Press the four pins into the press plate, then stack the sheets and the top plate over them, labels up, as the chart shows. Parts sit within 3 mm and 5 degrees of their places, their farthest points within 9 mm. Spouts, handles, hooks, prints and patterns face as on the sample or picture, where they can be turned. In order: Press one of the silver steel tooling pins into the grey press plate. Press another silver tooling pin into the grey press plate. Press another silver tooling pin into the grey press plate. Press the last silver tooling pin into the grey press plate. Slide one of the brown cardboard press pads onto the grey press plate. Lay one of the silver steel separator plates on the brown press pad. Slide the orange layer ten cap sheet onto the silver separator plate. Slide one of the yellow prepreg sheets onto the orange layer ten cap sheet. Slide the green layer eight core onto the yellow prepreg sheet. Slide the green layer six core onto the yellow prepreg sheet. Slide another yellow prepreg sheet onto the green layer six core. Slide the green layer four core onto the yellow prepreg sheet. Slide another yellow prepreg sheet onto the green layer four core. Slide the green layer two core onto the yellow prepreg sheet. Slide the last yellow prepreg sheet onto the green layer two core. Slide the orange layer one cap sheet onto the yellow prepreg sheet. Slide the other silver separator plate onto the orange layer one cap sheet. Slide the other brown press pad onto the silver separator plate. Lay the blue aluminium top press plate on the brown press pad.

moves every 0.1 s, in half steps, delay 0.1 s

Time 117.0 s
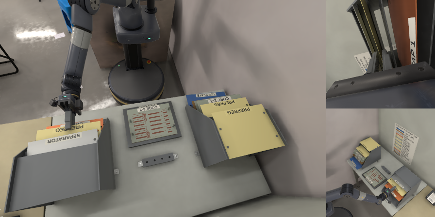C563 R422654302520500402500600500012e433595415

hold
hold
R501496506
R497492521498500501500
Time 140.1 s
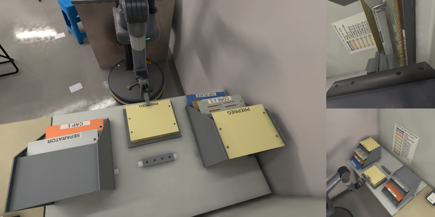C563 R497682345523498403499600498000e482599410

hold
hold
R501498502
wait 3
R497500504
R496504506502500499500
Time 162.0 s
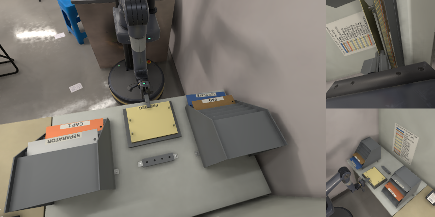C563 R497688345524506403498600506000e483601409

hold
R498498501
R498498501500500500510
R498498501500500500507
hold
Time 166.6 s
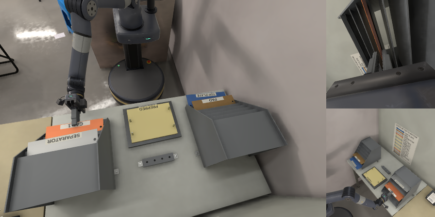C563 R419669311521500402500600500012e429602415

R499496503498500501488
hold
R501500502500500500500
hold
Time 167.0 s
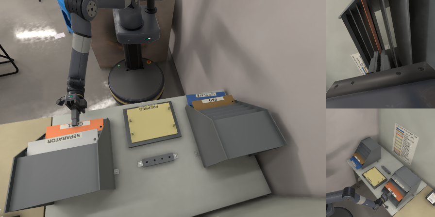C563 R419669311521500402499600499001e429602415

R501496506
R495492522
R490490543497500499500
R483490570
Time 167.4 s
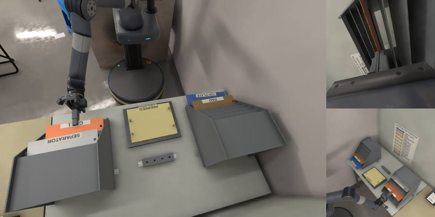C563 R419669313521500402500600500000e428601415

R479494593
R475496604
R475496608498498501500
R475496608
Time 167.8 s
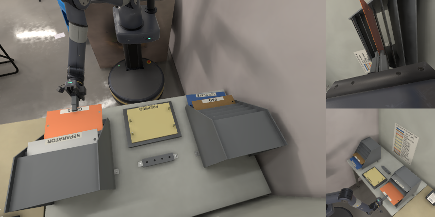C563 R415668331521499402500600499000e422593421

R478496606
R490498603500498500500
R507498597
R549498568
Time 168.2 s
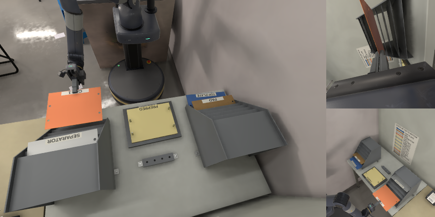C563 R411667354522499402500600499000e414588431

R590496534
R610498515
R613498512498498501500
R607500510
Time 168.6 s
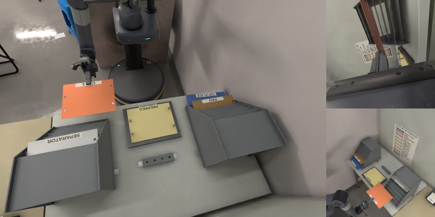C563 R427667364522499402500600499000e420584429

R610500511
R609500509
R611500508
R606506497
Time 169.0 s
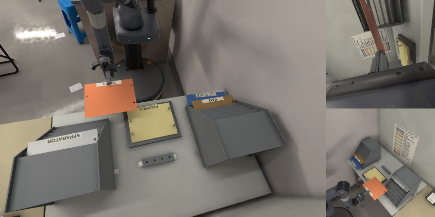C563 R451667366522499403499600499000e437584420

R605514487
R600520473
R595528462499498498500
R587534451
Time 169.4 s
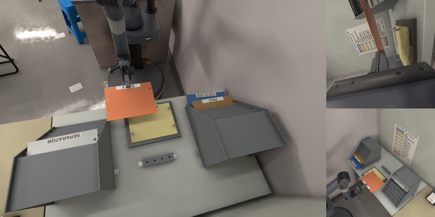C563 R474670362522499403499600499000e461587413

R579536444
R566534448
R556530455
R539520470
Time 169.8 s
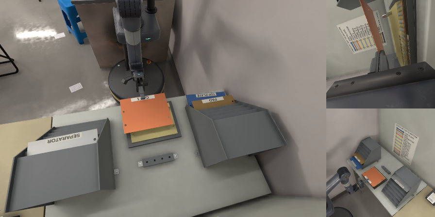C563 R492678350523498403500600498000e478595411

R523510482
R507502492
R502500499
hold
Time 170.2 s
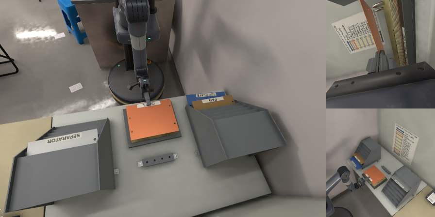C563 R498682345523498403500600498000e483599410

hold
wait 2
R496498502
R495498503
R496498502
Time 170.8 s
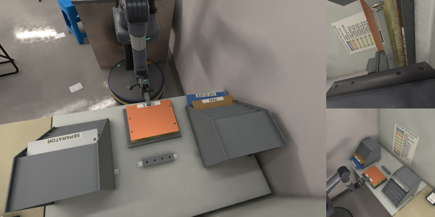C563 R497682345523499403500600499000e483599410

hold
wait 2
R499500503
R497506504501500502500
R499514503
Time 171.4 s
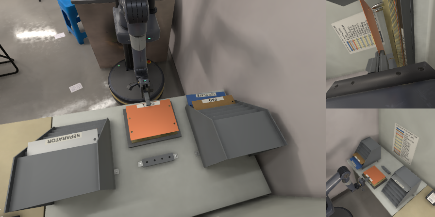C563 R497682345523499403500600499000e483599410

R498520501
R498516501503500501500
R499512503507500501500
R499510503510500502500
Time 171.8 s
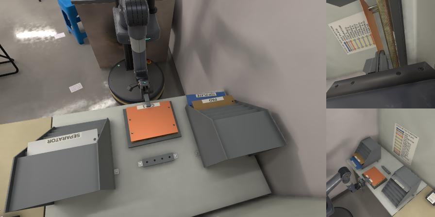C563 R497686345523501403499600501000e483602409

R498510501510500502500
hold
hold
hold
R499500503500500500510
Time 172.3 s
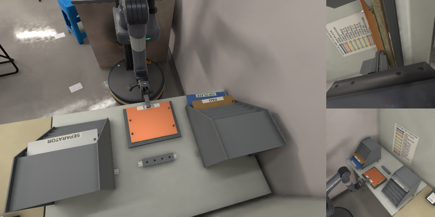C563 R497688345523507403498600507000e483600409

R499500503500500500507
hold
R498498501
R496496511
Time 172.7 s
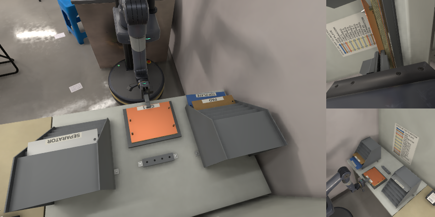C563 R497688345523507403498600507004e483600409

R492496529
R484494541500500500508
R475486544
R456474519497500499500
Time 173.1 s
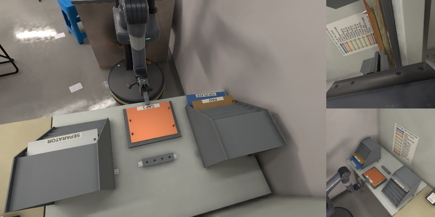C563 R496688351523507403498600507004e482600410

R439462476
R428452448497500499500
R426450440
R426450440497500499500
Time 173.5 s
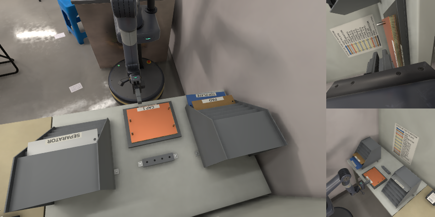C563 R484680348523506403498600505012e470593411

R426450440497498499500
R429452441497498499500
R429452441
R428450439497500499500
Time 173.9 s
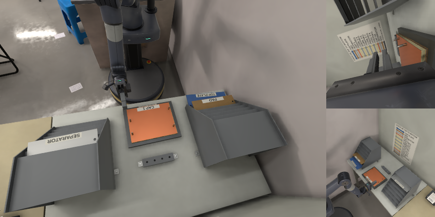C563 R467670334524504403498600504012e456587414

R426450440
R427452442497500499500
R426450440
R426450440497500499500
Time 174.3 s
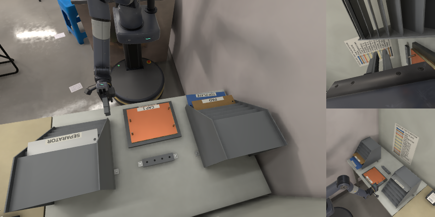C563 R451659321525502403499600502012e447584417

R426450440
R425458443497500499500
R422466445
R424476448
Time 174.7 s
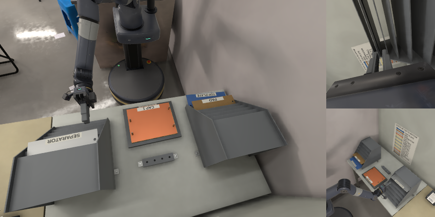C563 R435649307525500403499600500012e439587418

R437486457
R458492474
R482496491
hold
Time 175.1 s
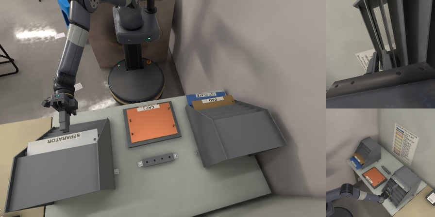C563 R421646298525500403499600500012e432594416

hold
hold
hold
hold
R504498503
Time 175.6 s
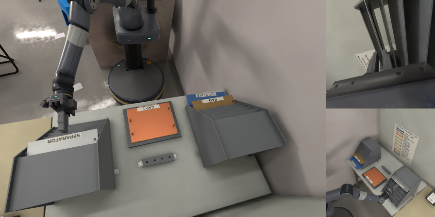C563 R421646298525500403499600500012e432595416

hold
hold
hold
R505498487
R508498471
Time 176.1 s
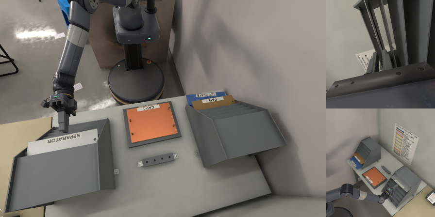C563 R421646297525500403499600500012e433595416

R512498465
R509498469
R505496482
hold
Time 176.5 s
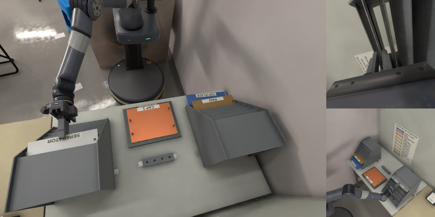C563 R423646290525500403500600500012e434600413

hold
R501498502498500501488
R501498502
R501498502500500500500
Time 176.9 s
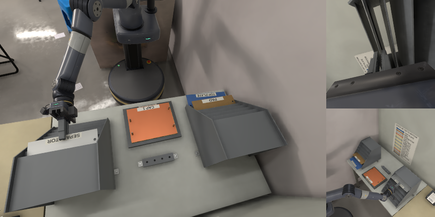C563 R423646289525500403499600500004e434601413

hold
R499494507
R495492522497500499500
R491488540495500498500
